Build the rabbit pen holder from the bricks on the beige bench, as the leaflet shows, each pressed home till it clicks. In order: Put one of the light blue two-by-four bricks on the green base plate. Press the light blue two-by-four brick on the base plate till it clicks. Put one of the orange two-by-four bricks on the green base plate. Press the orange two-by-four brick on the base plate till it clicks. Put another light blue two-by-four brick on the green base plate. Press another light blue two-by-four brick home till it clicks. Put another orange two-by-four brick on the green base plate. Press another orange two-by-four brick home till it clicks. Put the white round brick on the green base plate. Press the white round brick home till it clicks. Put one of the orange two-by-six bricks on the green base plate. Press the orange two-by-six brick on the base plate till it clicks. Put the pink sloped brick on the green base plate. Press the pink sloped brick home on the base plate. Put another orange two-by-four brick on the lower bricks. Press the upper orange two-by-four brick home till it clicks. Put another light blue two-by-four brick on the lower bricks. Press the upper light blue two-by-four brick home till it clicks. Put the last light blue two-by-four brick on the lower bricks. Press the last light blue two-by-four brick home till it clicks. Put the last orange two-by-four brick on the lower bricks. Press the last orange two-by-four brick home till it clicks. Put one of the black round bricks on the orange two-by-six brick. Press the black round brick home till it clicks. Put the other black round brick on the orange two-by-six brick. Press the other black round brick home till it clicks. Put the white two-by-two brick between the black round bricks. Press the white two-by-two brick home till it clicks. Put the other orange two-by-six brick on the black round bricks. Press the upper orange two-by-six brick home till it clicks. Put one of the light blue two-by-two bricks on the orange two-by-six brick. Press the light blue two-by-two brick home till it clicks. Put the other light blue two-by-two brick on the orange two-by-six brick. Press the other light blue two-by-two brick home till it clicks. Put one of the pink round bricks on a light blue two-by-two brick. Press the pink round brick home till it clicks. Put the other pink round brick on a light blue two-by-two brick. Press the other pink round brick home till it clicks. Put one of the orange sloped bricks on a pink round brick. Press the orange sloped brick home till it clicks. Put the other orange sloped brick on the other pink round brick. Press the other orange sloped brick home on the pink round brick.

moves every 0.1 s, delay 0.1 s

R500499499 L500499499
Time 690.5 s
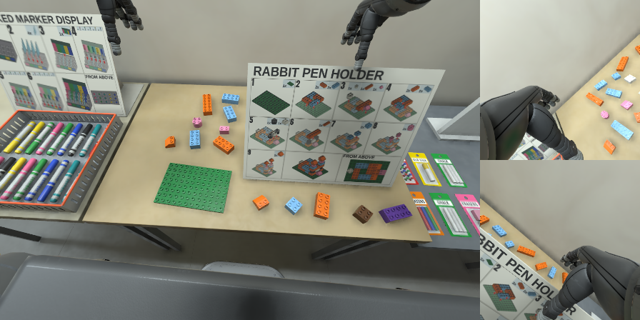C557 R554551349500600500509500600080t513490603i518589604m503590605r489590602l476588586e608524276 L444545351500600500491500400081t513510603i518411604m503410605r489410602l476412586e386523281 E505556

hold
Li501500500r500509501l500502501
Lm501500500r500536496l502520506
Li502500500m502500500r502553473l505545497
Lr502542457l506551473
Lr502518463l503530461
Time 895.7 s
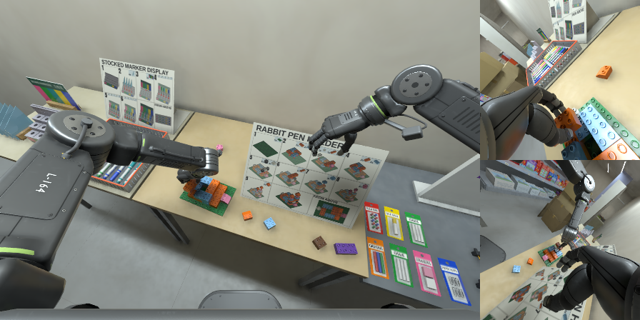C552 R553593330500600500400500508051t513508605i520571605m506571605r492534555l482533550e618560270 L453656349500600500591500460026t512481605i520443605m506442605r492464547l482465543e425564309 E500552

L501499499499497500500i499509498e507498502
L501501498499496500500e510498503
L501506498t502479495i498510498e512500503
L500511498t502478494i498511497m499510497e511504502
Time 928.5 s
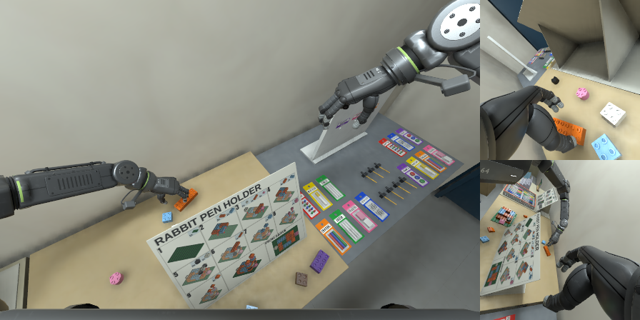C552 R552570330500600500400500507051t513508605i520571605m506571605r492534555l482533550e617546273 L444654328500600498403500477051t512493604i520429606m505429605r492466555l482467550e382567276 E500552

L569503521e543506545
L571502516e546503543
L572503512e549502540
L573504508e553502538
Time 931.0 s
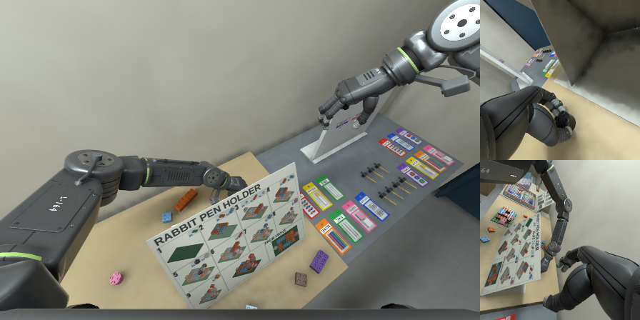C552 R552570330500600500400500507051t513508605i520571605m506571605r492534555l482533550e617546273 L496670338500600501402500478024t513478604i520442604m505442604r492466553l482467548e424582303 E500552

Lt505462480i496520493r500500498
Lt504466484i496517494m498517493r500500498l500500498
Lt503471488i497514495m497515494r500500498l500500498
L499494499t503477492i497511497m498512496r500500498
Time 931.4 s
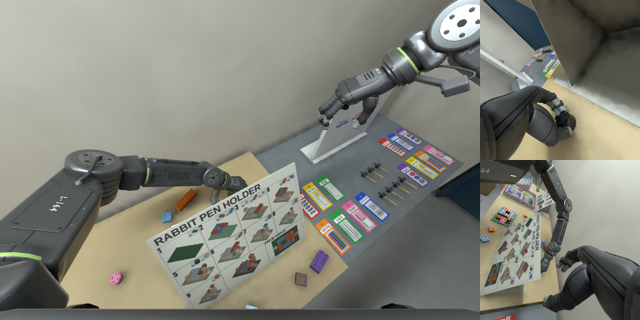C552 R552570330500600500400500507051t513508605i520571605m506571605r492534555l482533550e617546273 L497670338500600501402500478024t512478604i521443605m507441604r492466551l483466546e424582303 E500552

L499481499t503480494i498510498m500511497r500499498l500499498e496483506
L499471499t503481495i498509498e493474508
L499470499t502482495
L500477498499500500500t502482495i499509498m499509497r499499499l500499499
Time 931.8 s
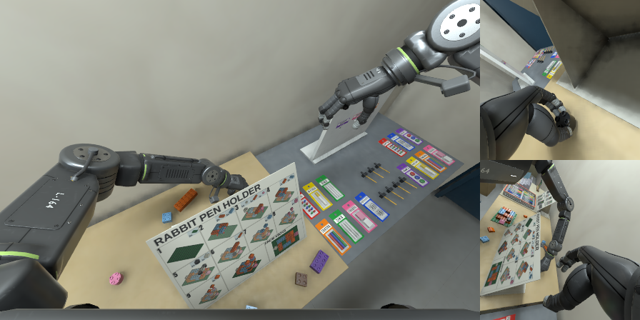C552 R552570330500600500400500507051t513508605i520571605m506571605r492534555l482533550e617546272 L496666338500600501402501478025t513479604i520442605m506441605r492466548l482466543e422577304 E500552

Lt502484495i499508498
Lt502482495
Lt502479493i498510497m500510496r500499499
Lt502474491i498513496m500513495
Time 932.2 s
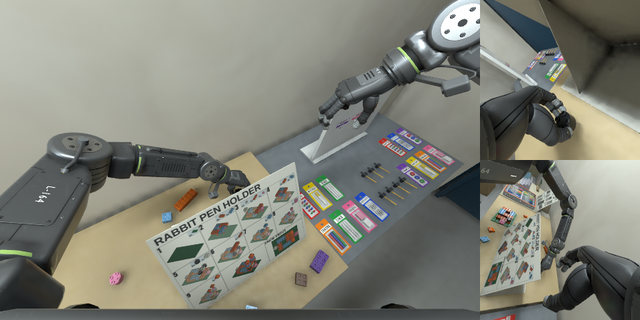C552 R552570330500600500400500507051t513508605i520571605m506571605r492534555l482533550e617546273 L497660338500600500402500478025t513479604i520442605m505442605r491465547l482465542e421573305 E500552

L499499499t502473490
Lt502470488i498515495m500516494 B500500501
Lt502471489i498515496m500515495 B499500510
Lt503473490i498514496 B496499527
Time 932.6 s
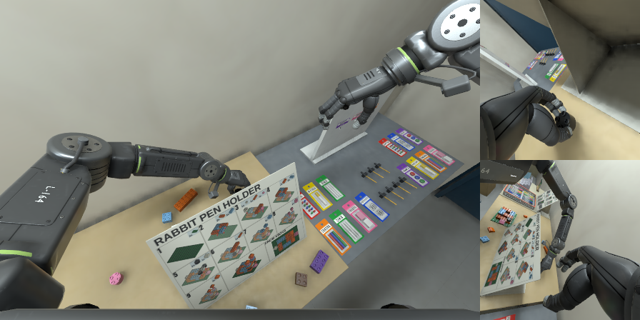C552 R552570330500600500400500507051t513508605i520571605m506571605r492534555l482533550e617546273 L497660338500600500402500478024t513479604i520443605m505442605r491464547l482465542e421573305 E500552

Lt503475491i498513497m499514495 B494499544
Lt502478493i498510497m499511496 B492499555
Lt501482495i499508498m500509497 B492498559
Lt501485496i499507498m501508497 B492498557
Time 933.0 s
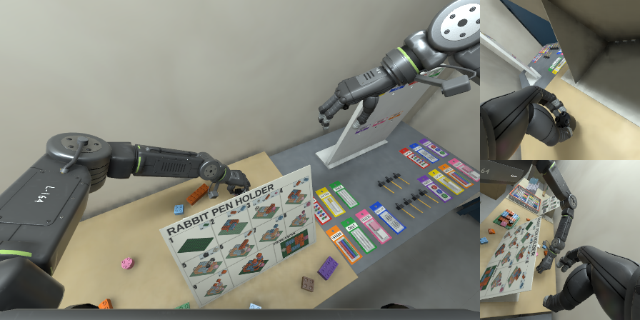C552 R552570329500600500400500507051t513508605i520571605m506571605r492534555l482533550e616546272 L496660338500600500402500478024t513479604i520443605m505442605r491464547l482465542e421573305 E500552

Lt501487497i499506499m501507498 B494499547
Lt501488497m500506498 B496500531
Lt501486497m499507498
Lt501483496i499508498m499508497
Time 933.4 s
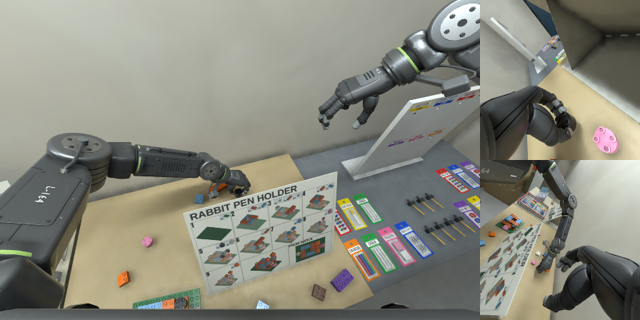C552 R552570330500600500400500507051t513508605i520571605m506571605r492534555l482533550e617546273 L497660339500600500402500478025t512480604i520442606m506442605r491464547l482465542e421573305 E500552

Lt501480494i499509497m500510496
hold
Lt501481495
Lt502480494
